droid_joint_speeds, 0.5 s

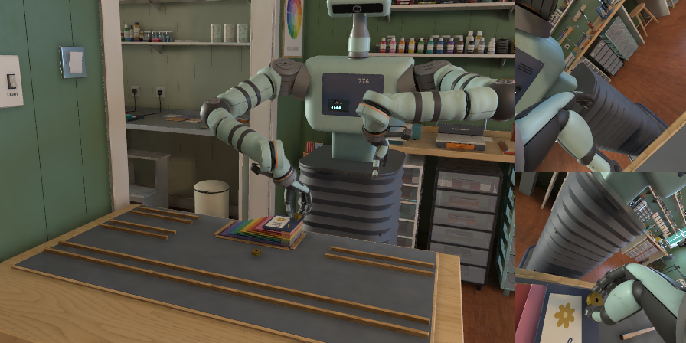R joints 67 39 -76 89 -96 87 64, 383 -70 850, 0 0 -100, -80 59 0, 19, tips 12 23 104, 20 55 105, 5 55 105. L joints 77 51 -71 109 160 -117 -68, 329 130 981, -2 -4 -100, 100 1 -2, 81, tips 13 25 94, 18 -104 95, 3 -104 96. Torso joints 277. Base. Camera 1516 287 1267, -89 -38 -24, -39 92 2

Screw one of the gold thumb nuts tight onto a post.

[0.43, -0.34, -0.49, -0.31, -0.07, 0.58, -1.38, 0.68, 0.000, -0.013, 0.003, 0.001, 0.011, 0.002, 0.000, 0.013, 0.003, 0.00, 0.00, 0.00, 0.00, 0.00, 0.00, 0.00, 0.00, 0.000, 0.000, 0.000, 0.000, 0.000, 0.000, 0.000, 0.000, 0.000, 0.000, 0.000, 0.000, 0.000]
